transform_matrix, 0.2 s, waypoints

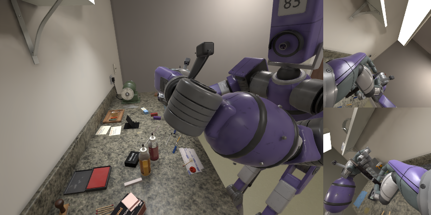R 553 -4 332, 1 97 -25, 100 0 3, 2, tips 19 34 106, 20 56 107, 7 46 62, -10 44 55. L 538 -20 421, -80 -60 -6, -60 80 -6, 10, tips 18 -29 106, 18 -65 108, 7 -44 74, -10 -40 66. Camera 747 354 503, -32 -85 -41, -93 37 -4
right matrix: -0.031 0.999 0.007 0.553 0.254 0.002 0.967 -0.004 0.967 0.032 -0.254 0.332; gripper: 0.002; thumb: 0.019 0.034 0.106; index: 0.020 0.056 0.107; middle: 0.007 0.046 0.062; ring: -0.010 0.044 0.055
left matrix: -0.083 -0.597 -0.798 0.538 0.010 0.800 -0.600 -0.020 0.996 -0.058 -0.061 0.421; gripper: 0.010; thumb: 0.018 -0.029 0.106; index: 0.018 -0.065 0.108; middle: 0.007 -0.044 0.074; ring: -0.010 -0.040 0.066

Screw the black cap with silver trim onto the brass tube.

right matrix: -0.031 0.999 0.007 0.553 0.254 0.001 0.967 -0.004 0.967 0.032 -0.254 0.332; gripper: 0.000; thumb: 0.020 0.041 0.102; index: 0.021 0.048 0.102
left matrix: -0.082 -0.745 -0.662 0.539 0.006 0.664 -0.748 -0.022 0.997 -0.066 -0.050 0.420
